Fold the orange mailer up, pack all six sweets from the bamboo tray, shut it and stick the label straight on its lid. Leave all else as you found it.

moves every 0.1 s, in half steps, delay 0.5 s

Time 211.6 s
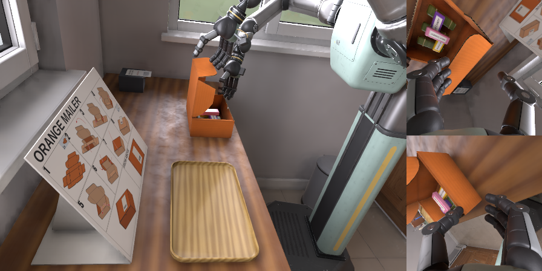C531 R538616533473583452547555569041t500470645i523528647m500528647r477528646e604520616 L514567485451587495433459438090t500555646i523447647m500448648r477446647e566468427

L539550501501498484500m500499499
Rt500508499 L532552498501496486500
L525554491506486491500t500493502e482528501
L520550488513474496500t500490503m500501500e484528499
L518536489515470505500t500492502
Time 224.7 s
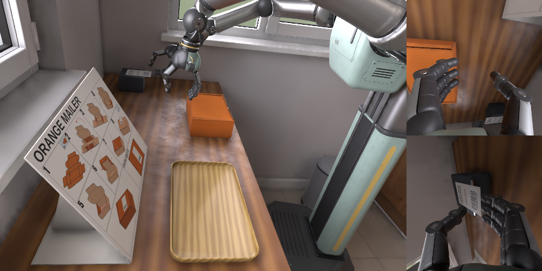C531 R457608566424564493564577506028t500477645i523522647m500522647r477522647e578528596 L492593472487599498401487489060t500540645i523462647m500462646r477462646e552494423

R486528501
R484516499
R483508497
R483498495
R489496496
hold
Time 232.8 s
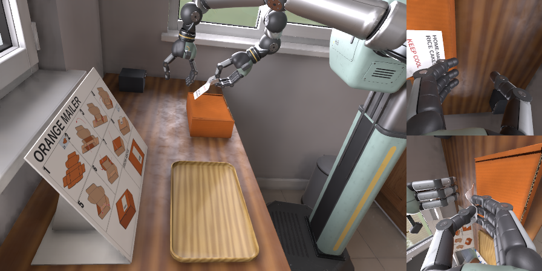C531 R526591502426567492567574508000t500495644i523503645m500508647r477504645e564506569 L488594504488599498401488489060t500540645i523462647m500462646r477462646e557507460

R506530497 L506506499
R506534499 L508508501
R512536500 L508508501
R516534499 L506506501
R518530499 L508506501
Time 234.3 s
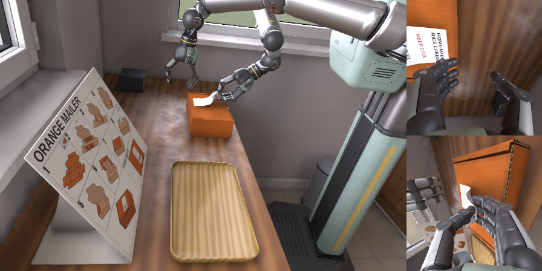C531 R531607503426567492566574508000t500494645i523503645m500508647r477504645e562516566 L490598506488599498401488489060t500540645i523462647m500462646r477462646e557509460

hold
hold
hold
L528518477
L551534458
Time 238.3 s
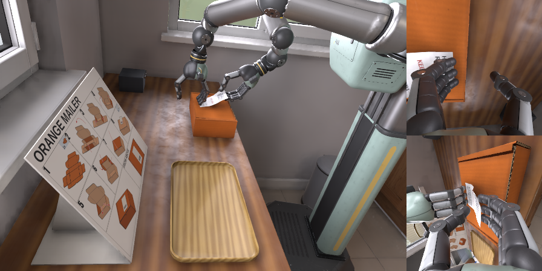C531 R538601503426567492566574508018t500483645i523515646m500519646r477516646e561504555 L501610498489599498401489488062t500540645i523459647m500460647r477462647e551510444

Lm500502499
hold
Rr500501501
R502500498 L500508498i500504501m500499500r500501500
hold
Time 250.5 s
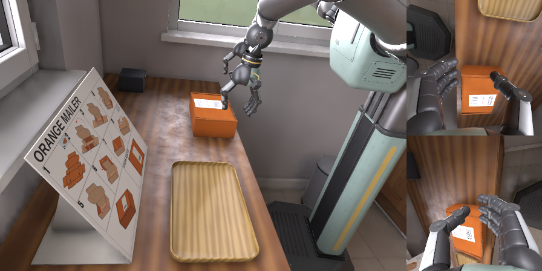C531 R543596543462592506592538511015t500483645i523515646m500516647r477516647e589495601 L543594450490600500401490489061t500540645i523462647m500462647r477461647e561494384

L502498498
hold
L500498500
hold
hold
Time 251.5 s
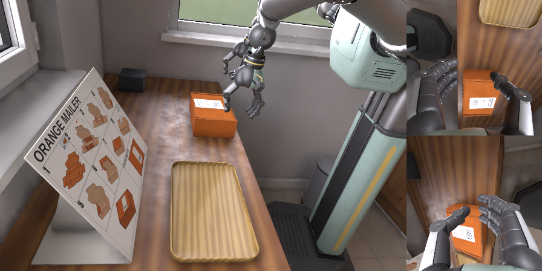C531 R543596543462592506592537511015t500483645i523515646m500516647r477516647e589495601 L542594450491600499401491489061t500540645i523462647m500462647r477461647e561494384

hold
hold
hold
hold
hold
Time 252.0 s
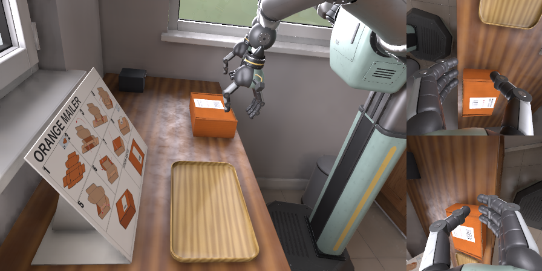C531 R543596543462592506592537511015t500483645i523515646m500516647r477516647e589495601 L542594450491600499401491489061t500540645i523462647m500462647r477461647e561494384

hold
hold
hold
hold
hold
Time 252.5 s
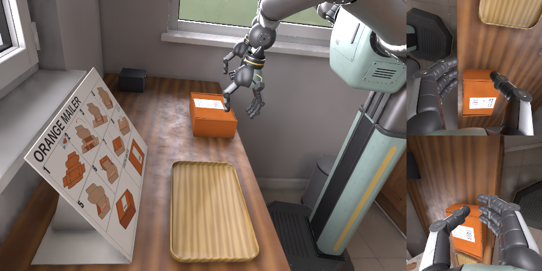C531 R543596543462592506592537511015t500483645i523515646m500516647r477516647e589495601 L542594450491600499401491489061t500540645i523462647m500462647r477461647e561494384

done
